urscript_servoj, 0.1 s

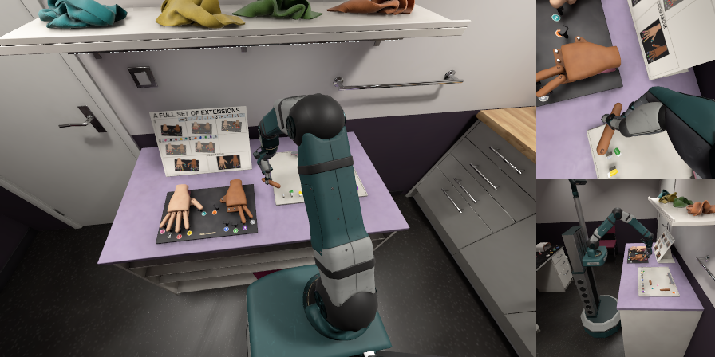R joints -8 39 95 46 -24, 544 67 105, -52 -31 -80, 68 42 -60, 0, tips 48 40 121, 21 47 122, 6 40 64. Torso joints 656. Base. Head -9 52. Camera 15 162 781, 61 -9 -78, -15 -99 0
servoj([-0.1361, 0.6865, 1.6496, 0.8080, -0.4136])
rq_move(255)
set_thumb([0.048, 0.040, 0.121])
set_index([0.021, 0.047, 0.122])
set_middle([0.006, 0.040, 0.064])
set_torso([0.656])
set_base([0.000, 0.000, 0.0000])
set_head([-0.1505, 0.9016])

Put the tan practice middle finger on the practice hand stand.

servoj([-0.2790, 0.6445, 1.7281, 0.7714, -0.7507])
set_thumb([0.045, 0.041, 0.121])
set_index([0.021, 0.047, 0.121])
set_middle([0.006, 0.040, 0.063])
set_base([0.000, 0.000, -0.0001])
set_head([-0.1479, 0.9008])
